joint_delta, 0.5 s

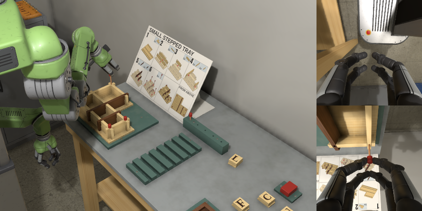R joints -55 27 28 54 124 105 104, 520 255 941, 52 6 -85, -9 100 2, 7, tips 19 -9 145, 18 13 145, -18 5 145, -18 -4 145. L joints -4 -41 -6 112 158 77 162, 134 195 630, 0 0 -100, -100 0 0, 9, tips 18 13 147, 18 -12 146, -18 -12 147, -18 13 146. Torso joints 725. Base. Camera -231 -1192 1980, 45 65 -61, 82 -57 0

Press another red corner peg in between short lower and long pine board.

R500500464493524446542493t500529482i500457468m500459467r500541466 L503501500500500501497501t500500500i500500500m500500500r500500501 B500500500
